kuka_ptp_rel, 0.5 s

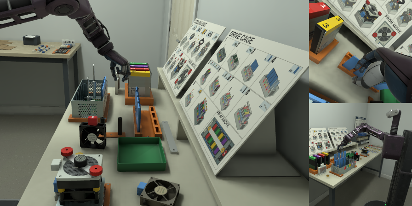R joints 112 20 -128 94 70 -64 105, 583 -86 156, 0 0 -100, 91 -41 0, 17, tips 13 25 105, 20 54 105, 6 54 105, -8 34 55, -18 33 50. Torso joints 650. Base. Camera 244 -1042 458, 43 82 -37, 89 -44 6

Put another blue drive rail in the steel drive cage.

PTP_REL {A1 -7.31, A2 -0.08, A3 5.38, A4 -17.54, A5 3.32, A6 4.21, A7 -18.76}
GRIP(16.7)
